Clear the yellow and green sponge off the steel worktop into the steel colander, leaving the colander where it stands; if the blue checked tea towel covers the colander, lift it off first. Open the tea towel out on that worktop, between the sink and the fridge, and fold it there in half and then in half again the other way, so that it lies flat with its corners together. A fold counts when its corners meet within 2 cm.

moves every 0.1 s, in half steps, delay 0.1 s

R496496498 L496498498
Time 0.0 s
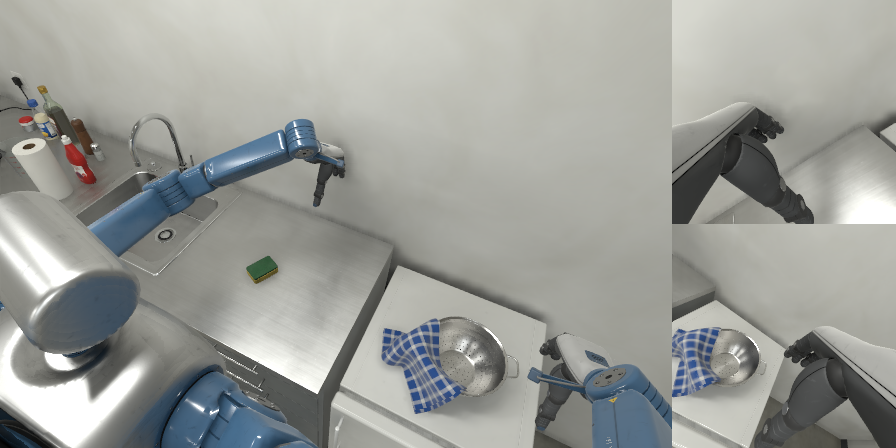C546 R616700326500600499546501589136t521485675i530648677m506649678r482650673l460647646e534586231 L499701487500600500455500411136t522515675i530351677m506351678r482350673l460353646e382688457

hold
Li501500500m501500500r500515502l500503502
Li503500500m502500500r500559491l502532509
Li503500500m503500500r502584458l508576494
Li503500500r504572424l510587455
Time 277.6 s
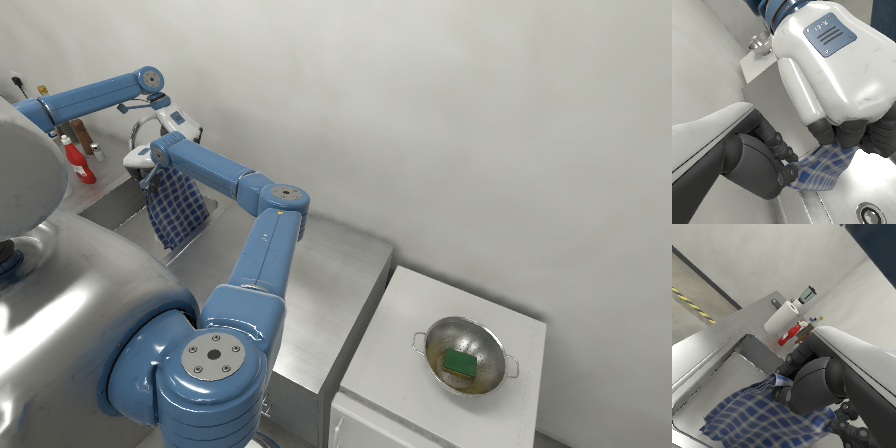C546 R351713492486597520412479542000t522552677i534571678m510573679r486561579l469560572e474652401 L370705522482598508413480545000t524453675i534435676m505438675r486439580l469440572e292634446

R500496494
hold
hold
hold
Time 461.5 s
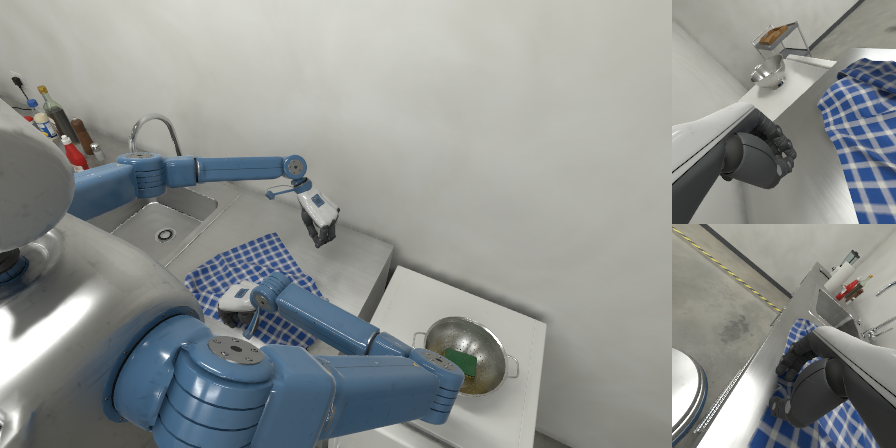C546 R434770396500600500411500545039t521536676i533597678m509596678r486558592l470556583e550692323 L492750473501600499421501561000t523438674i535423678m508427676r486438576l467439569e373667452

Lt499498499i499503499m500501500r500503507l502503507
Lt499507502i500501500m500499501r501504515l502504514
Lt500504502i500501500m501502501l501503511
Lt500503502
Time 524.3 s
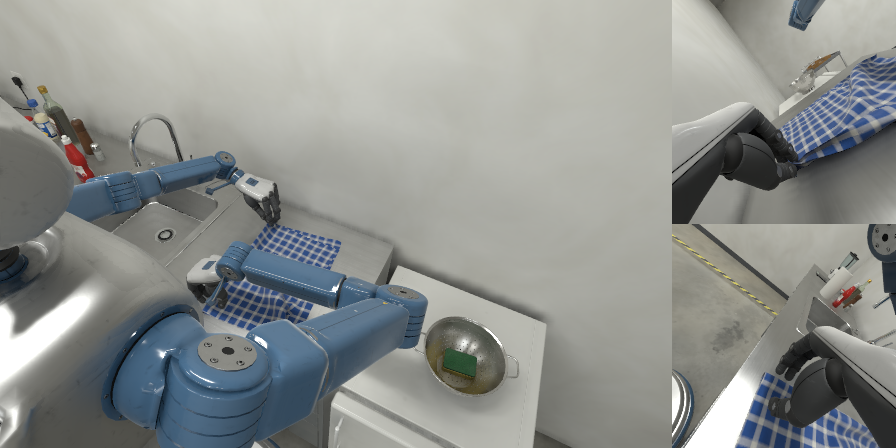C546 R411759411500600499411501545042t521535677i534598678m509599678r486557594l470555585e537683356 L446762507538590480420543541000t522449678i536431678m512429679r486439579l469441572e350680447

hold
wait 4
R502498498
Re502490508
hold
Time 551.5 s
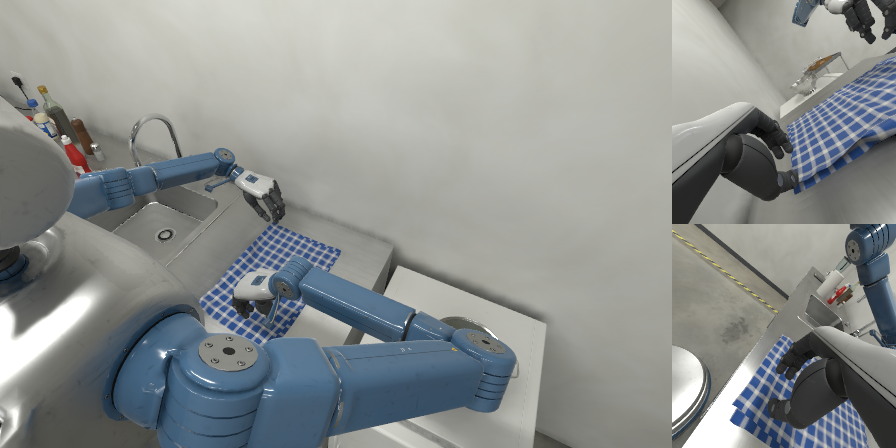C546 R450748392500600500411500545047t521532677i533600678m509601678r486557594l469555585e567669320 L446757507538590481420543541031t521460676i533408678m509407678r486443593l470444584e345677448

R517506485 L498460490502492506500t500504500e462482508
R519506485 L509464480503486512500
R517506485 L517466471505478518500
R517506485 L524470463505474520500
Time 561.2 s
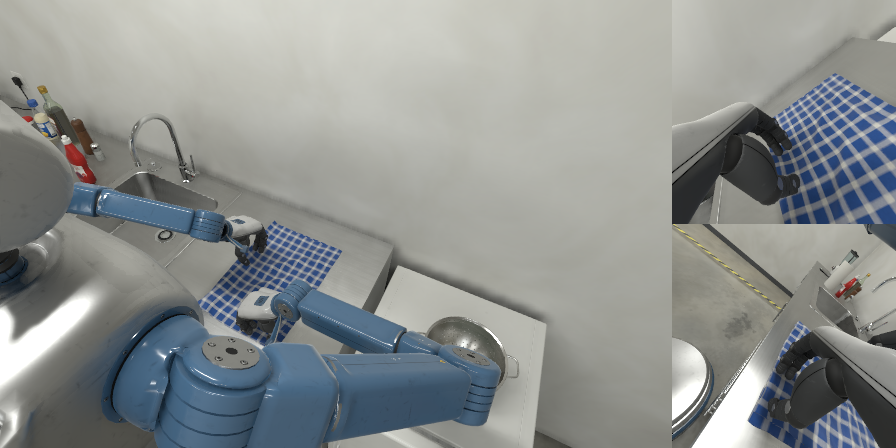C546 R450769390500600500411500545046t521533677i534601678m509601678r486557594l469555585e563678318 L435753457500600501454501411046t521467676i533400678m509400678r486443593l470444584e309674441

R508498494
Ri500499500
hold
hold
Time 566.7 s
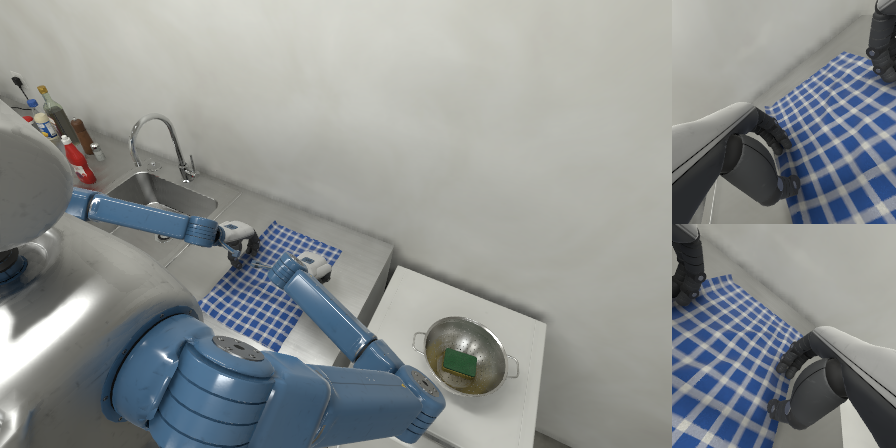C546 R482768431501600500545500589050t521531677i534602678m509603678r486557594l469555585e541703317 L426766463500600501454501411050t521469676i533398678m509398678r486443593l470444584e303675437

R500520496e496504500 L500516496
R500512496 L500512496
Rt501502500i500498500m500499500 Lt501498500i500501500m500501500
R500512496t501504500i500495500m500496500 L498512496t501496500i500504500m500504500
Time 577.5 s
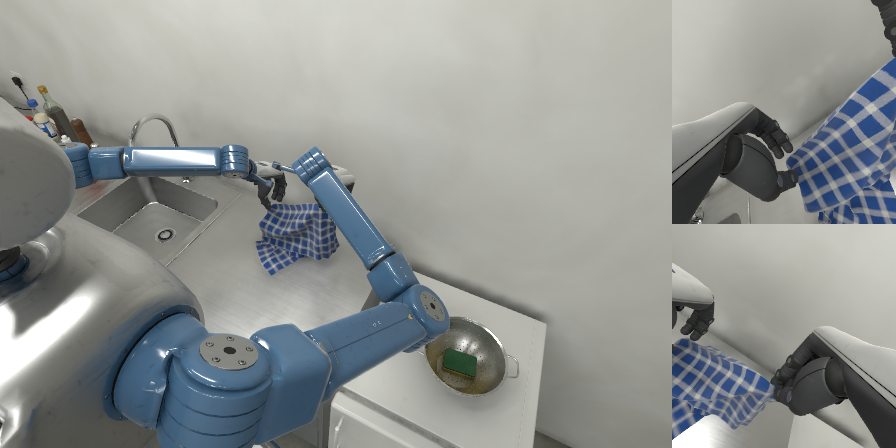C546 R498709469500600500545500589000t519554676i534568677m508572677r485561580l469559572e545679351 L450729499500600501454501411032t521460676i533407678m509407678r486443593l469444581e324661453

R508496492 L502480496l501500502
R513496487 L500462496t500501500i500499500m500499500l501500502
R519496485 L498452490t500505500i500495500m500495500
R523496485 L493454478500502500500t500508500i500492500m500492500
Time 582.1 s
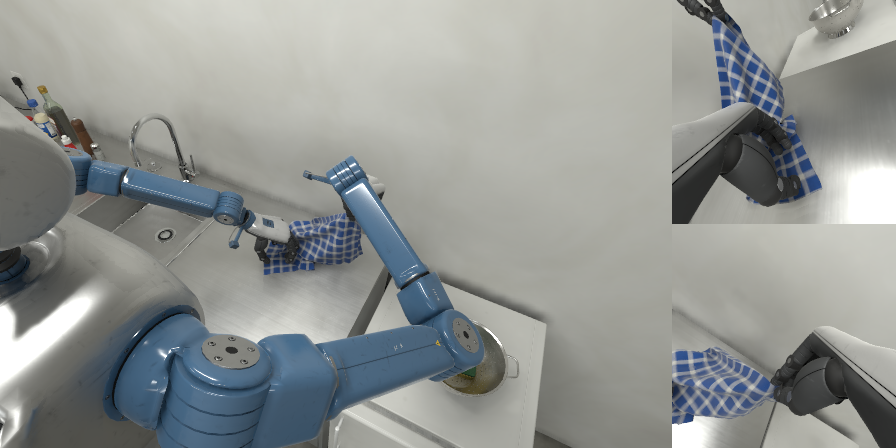C546 R519708459500600500545500589000t519554676i534568677m508572677r485561580l469559572e557676335 L456763460501600501402501481050t521469676i533398678m509398678r486443594l470444585e322665450

L498522496500500500500
L500522496
L500520498
L500512498
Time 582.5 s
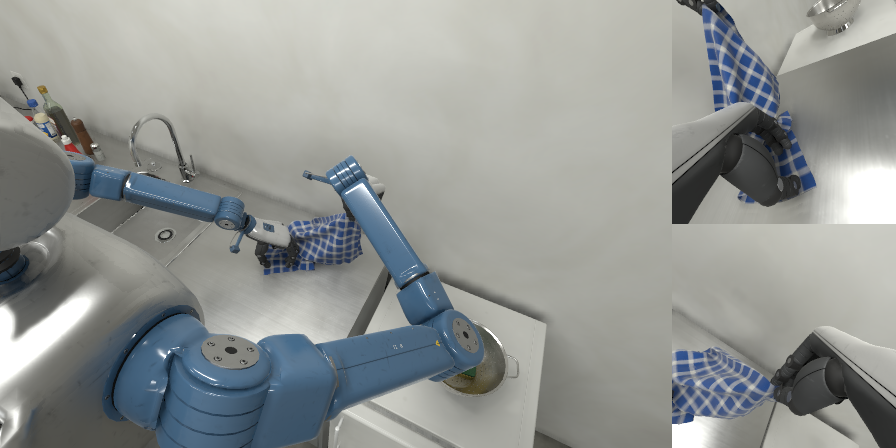C546 R519708459500600500545500589000t519554676i534568677m508572677r485561580l469559572e557676335 L456768459501600500402501481050t521469676i533398678m509398678r486443594l470444585e323667450

Li500501500m500502500
L498510498t500496500i500504500m500505500
L500510500
Li500504500m500505500
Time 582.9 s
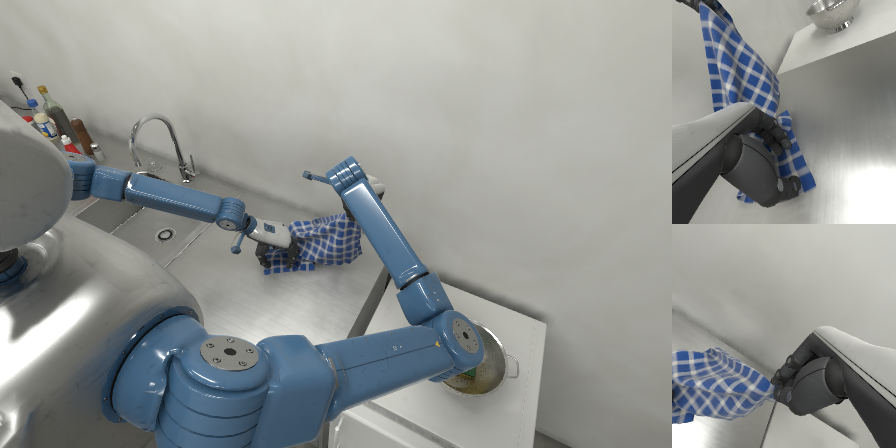C546 R519708458500600500545500589000t519554676i534568677m508572677r485561580l469559572e557676335 L456768460500600500402500481048t521470676i533400678m509401678r486443594l470444585e324667450

L500510498t500501500i500504500m500505500
L500510498i500504500m500505500
L502510498i500504500m500505500
Li500504500m500505500
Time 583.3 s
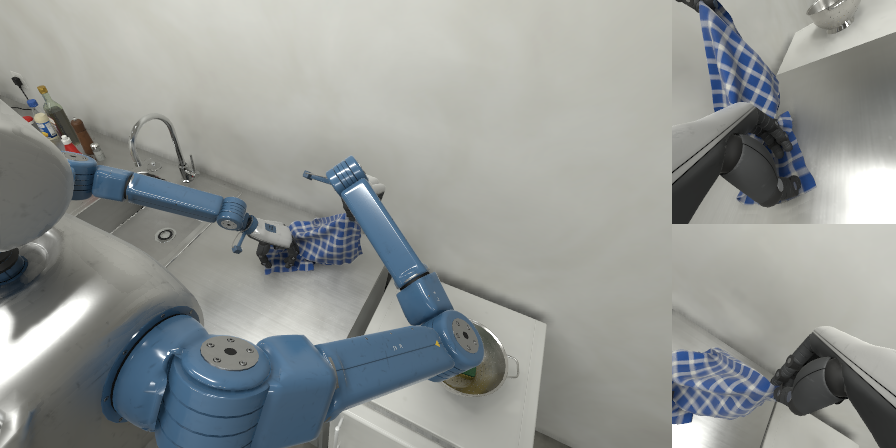C546 R519708458500600500545500589000t519554676i534568677m508572677r485561580l469559572e557676335 L457768460500600500402500480044t521471676i533405678m509407678r486443594l470444585e325667450

L500510498i500504500m500505500
L500510498i500504500m500505500
L500510498i500504500m500505500
L500510498i500504500m500505500
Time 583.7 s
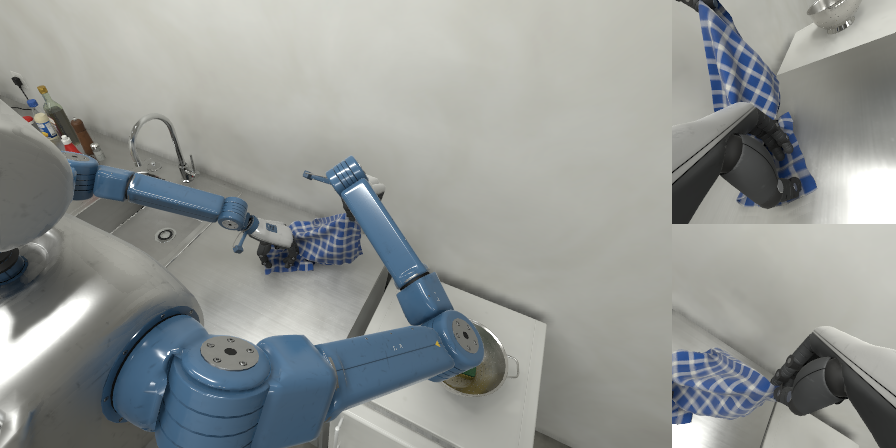C546 R519708458500600500545500589000t519554676i534568677m508572677r485561580l469559572e557676335 L458768460500600500402500480041t521473676i533409678m509412678r486443594l470444585e325667450

L502510498i500504500m500505500
L502510498i500504500m500505500
Li500504500m500505500e510500504
L500510498i500504500m500505500
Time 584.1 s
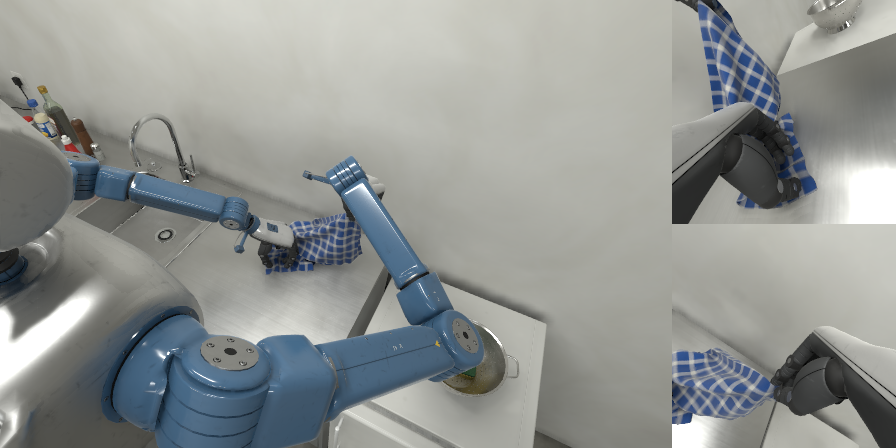C546 R519708458500600500545500589000t519554676i534568677m508572677r485561580l469559572e557676335 L459768460500600500402500481035t521473676i533414678m509419678r486443594l470444585e326667450

L500510498i500504500m500505500
L500510498i500504500m500505500
L500510498i500504500m500505500
Li500504500m500505500
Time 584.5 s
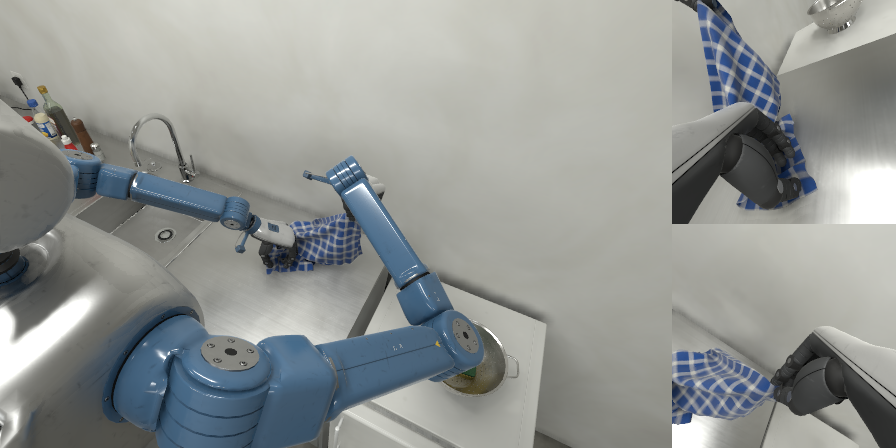C546 R519708458500600500545500589000t519554676i534568677m508572677r485561580l469559572e557676335 L459768460500600500402500481030t521473676i533420678m509425678r486443594l470444585e327666451

Li500504500m500504500
Li500504500
L498508498i500504500
L496494498i500504500
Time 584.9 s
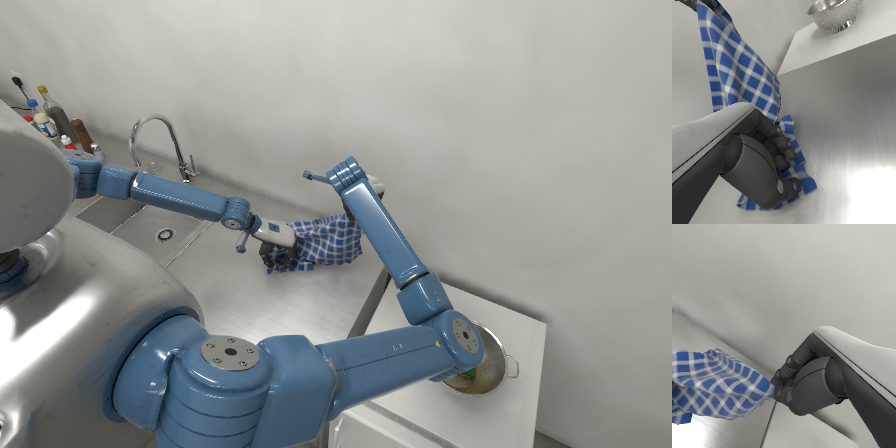C546 R519708458500600500545500589000t519554676i534568677m508572677r485561580l469559572e557676335 L459768460500600500402500481024t521473676i533425678m509430678r486443594l470444585e327666451

L496480498i500504500
L498464498t501489499i500502499m499503499l501500499
L498454496t502477496i498507497m499508496r500499497l501500497
L492454496t500495500i500500501m500500501r499500500l500501500
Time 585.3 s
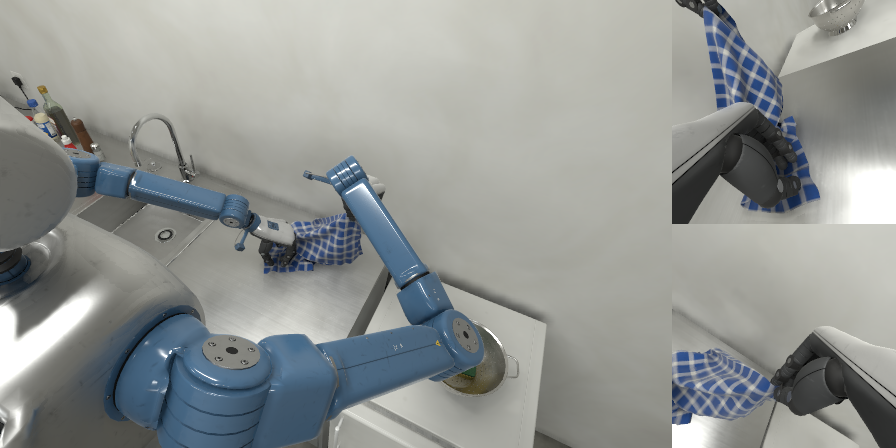C546 R520708459500600500545500589000t519554676i534568677m508572677r485561580l469559572e557676335 L459765461501600501402501480017t521469676i533429678m509431678r486443594l470444585e325665451

L486456499500498500500t499499501i501500501m500497501r500500501
L472458499500492500500t499502502i501497501m500491502
L464460500498486500500t500494501i500497500
L474474499t500493500i501493501
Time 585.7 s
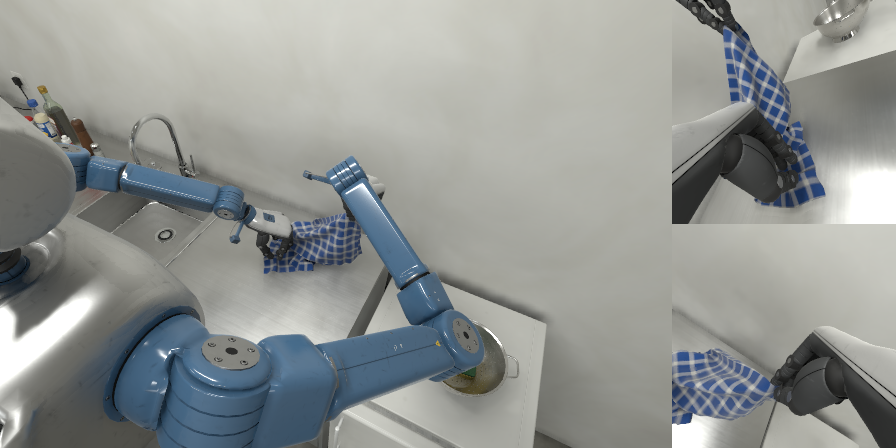C546 R520708458500600500545500589000t519554676i534568677m508572677r485561580l469559572e557676335 L456755461501600501402501478007t521460676i533434677m509430677r486443594l469445585e320661451

L490490496t500493500
L500500496500500502500t500493500i502493501
L502500498t500494500
Lt500494500i502494501
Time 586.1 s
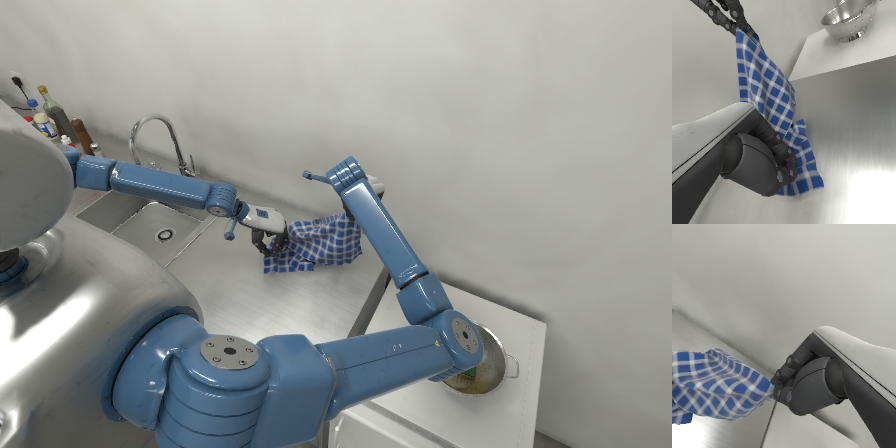C546 R519708459500600500545500589000t519554676i534568677m508572677r485561580l469559572e557676335 L453752461501600500404501474000t522451676i532433677m509427678r486443594l469445585e316660451

Lt500494500
Lt500494500i501494501
Lt500493500i501495501
L498496498t500496499i501496500m500501500r500500499
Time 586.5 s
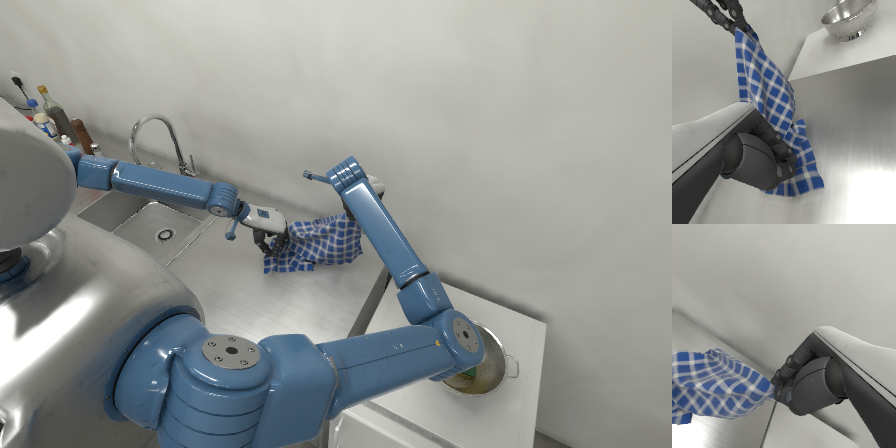C546 R519708459500600500545500589000t519554676i534568677m508572677r485561580l469559572e557676335 L453752461501600500404501474000t521446677i533431677m509427678r486443594l469445585e317660451

L482486499500494500500t500495498i501497500m500502500r500500497l501499498
L462470500500488500500t500496498i501497500m500501500
L450462498500484500500t500495499i501497500l501499497
L448458498500482500500t500495499i501497500m500501500r500499498e457478490
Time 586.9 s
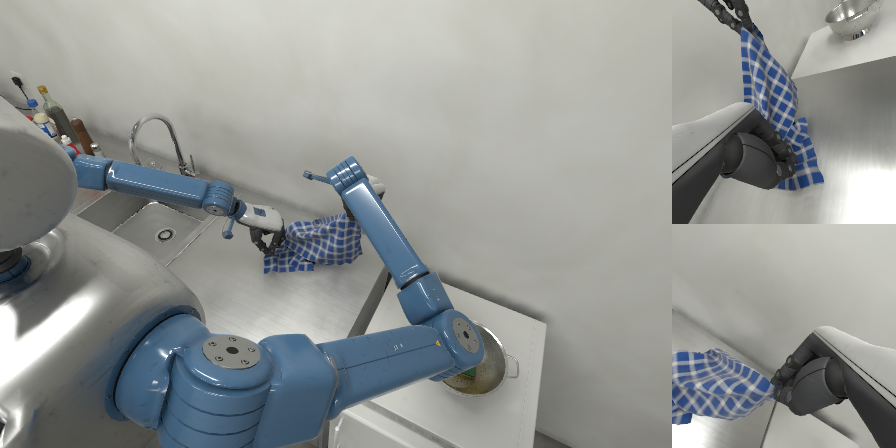C546 R520708459500600500545500589000t519554676i534568677m508572677r485561580l469559572e557676335 L449749461501600500405501469000t521445677i533431678m509428678r486443592l470444583e312659450

L448460498500484500500i500497500r500499497l500500497
L450460500500484500500t500496499m500500499l500500498
L458468500500486502500i501497500m500499500r499500500l500500499
L468476500500490502500i501497500l500500501
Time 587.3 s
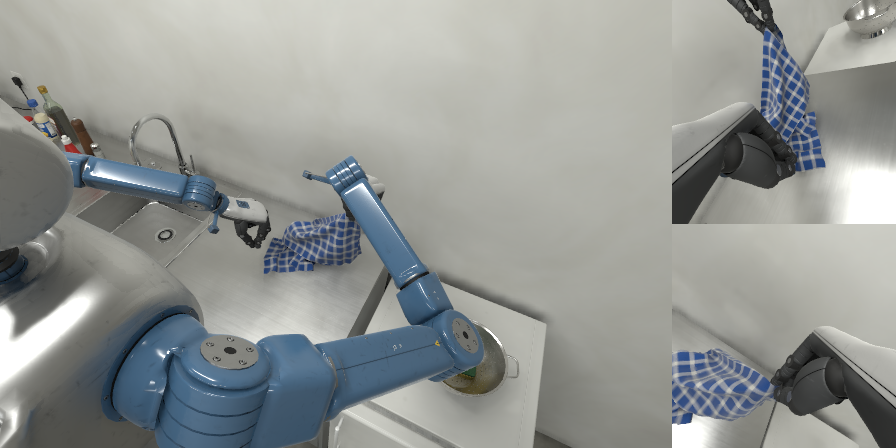C546 R519708458500600500545500589000t519554676i534568677m508572677r485561580l469559572e557676335 L437740461502600501410502456000t521445677i532431678m509428677r486442589l470444580e299654445

L484486499500494502500i501497500m501500500r500500501
L494494498i501497500m500501500
Li501497500l501500500
Li501497500
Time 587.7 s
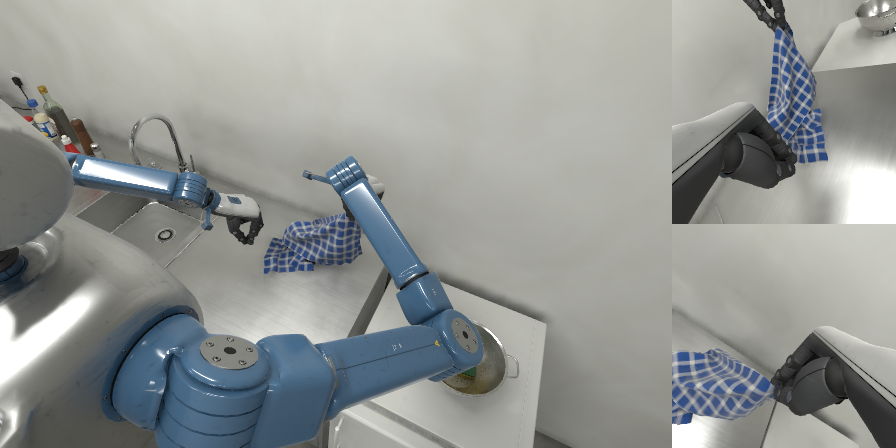C546 R519708459500600500545500589000t519554676i534568677m508572677r485561580l469559572e557676335 L434738461501600501412501453000t521445677i533431678m509428677r486442590l469444581e297653444

hold
Lr500500501l500500501
hold
hold
hold
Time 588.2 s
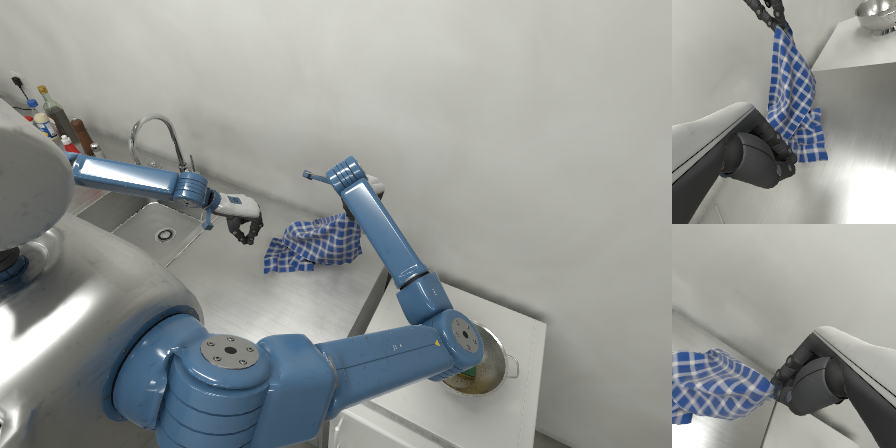C546 R519708459500600500545500589000t519554676i534568677m508572677r485561580l469559572e557676335 L433738461501600501412501453000t521445677i533431677m509428678r486442591l469444582e297653444

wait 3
Lt500497499i501496500
Li501496500
Li501496500
Lt500496499i501496500
Li501496500
Lt501496499i501497500
hold
hold
Lt500496499i501496500
hold
hold
Li501496500
Li501496500
Li501496500
Li501496500
Li501496500
Lt500497499i501496500
Li501496500
hold
Lt500496499
Li501496500r500500499l501500499
Li501496501
L510502496500506500500t500502499i501492501m501493500r499500500l501500500
L520510495500512500500t500517500i503475503m501481501r500500502l500500502
L528516497500518500500t501524501i502466502m500474501r500500503
L534516496500520500500t501527500i501469499m500472500r500500503l500500502
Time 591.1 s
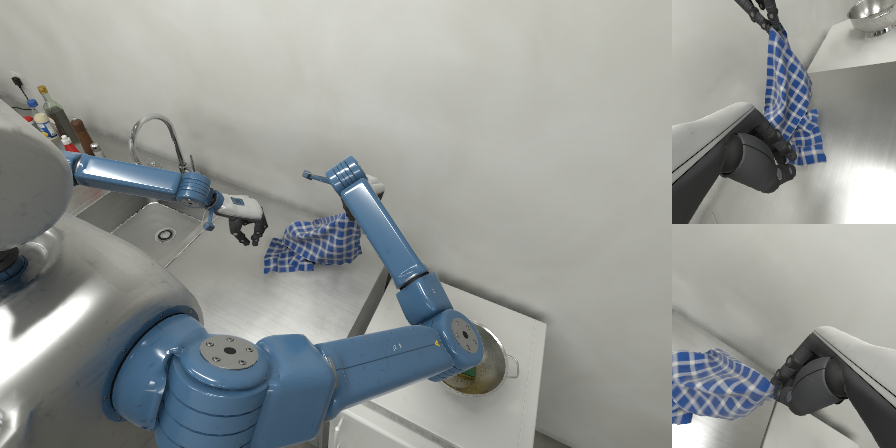C546 R519708459500600500545500589000t519554676i534568677m508572677r485561580l469559572e557676335 L437740461500600501408501460026t521459677i535411681m509411678r486442592l470444583e300654446

L536518494500520500500i498484499m499481500l500501502
L534520494500520498500t500508499i499491498
L530520495500518498500
L524518495500514498500m500499500l501500500
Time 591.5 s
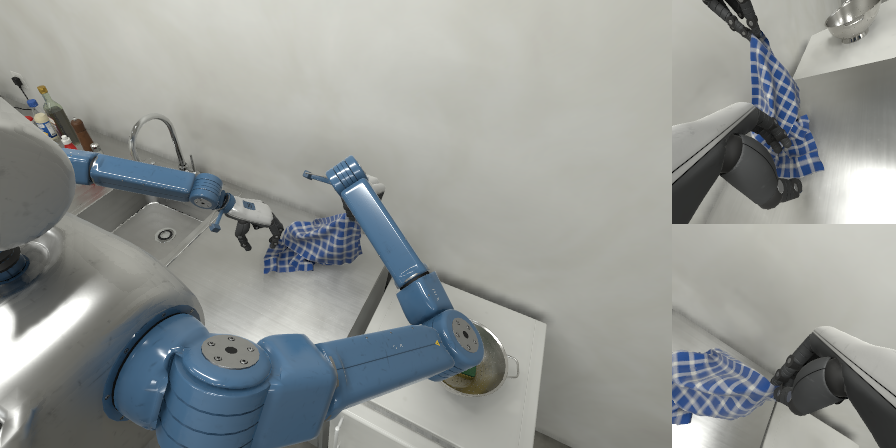C546 R519708459500600500545500589000t519554676i534568677m508572677r485561580l469559572e557676335 L444744461500600500404501472061t521475677i533394678m509393678r486442594l469445585e306654449

L522518495i500499500
L520522495500502500500e530510509
L518524495
L518522497
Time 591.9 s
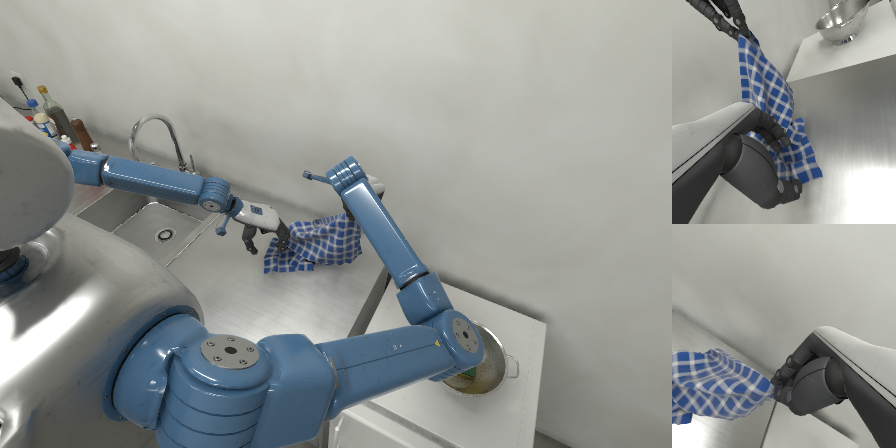C546 R519708459500600500545500589000t519554676i534568677m508572677r485561580l469559572e557676335 L448749460500600500403500477062t521475677i534392678m509392678r486442594l470445585e312656450

L518524495
L516524495
L514522495
L514520493
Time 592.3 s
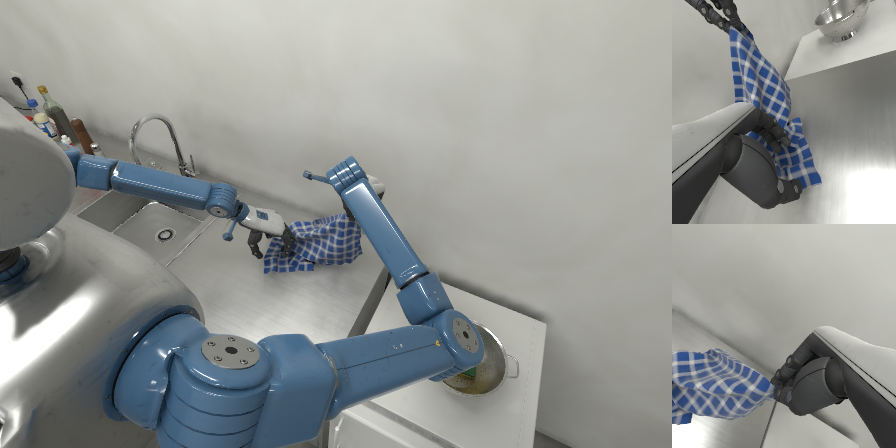C546 R519708459500600500545500589000t519554676i534568677m508572677r485561580l469559572e557676335 L452755460500600500403500477062t521475677i534392678m509392678r486442594l470445585e316660451

L510512496
L504504498
hold
hold
hold
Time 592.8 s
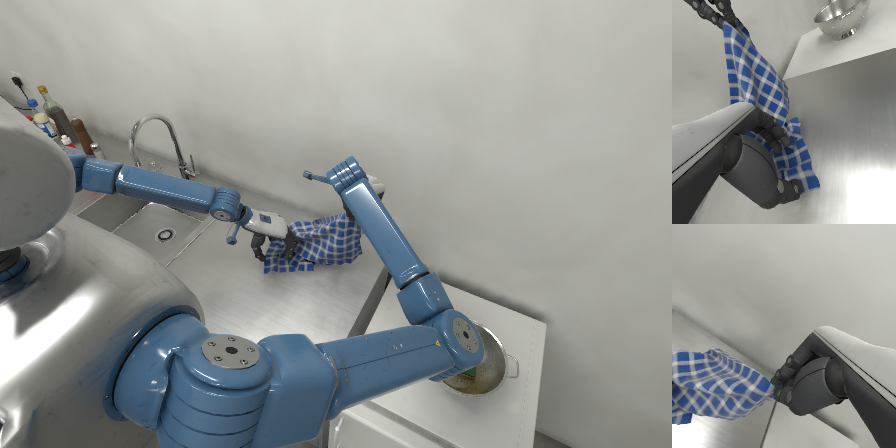C546 R519708459500600500545500589000t519554676i534568677m508572677r485561580l469559572e557676335 L454757460501600500403501477062t521475677i534392678m509392678r486442594l470445585e319662451

hold
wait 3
L502502500502494498500t500497500i500503500m500503500
L504508504502486498500t500496500i500502500
L506516506500480498500t501488498i500505499m500506498r500500497l500499497
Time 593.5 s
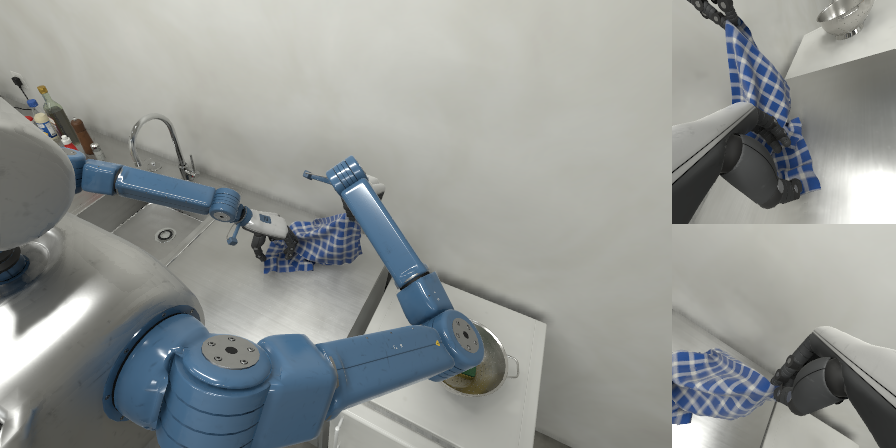C546 R519708459500600500545500589000t519554676i534568677m508572677r485561580l469559572e557676335 L454758460501600501403502474060t521474677i534393678m509393678r486442594l470445585e318663450

L508518510502476498500t500499500i500501500m500501500r500501500l500499500
L508518506502480498500l500500501
L506516504502484500500
L502516502m500499500r500500501
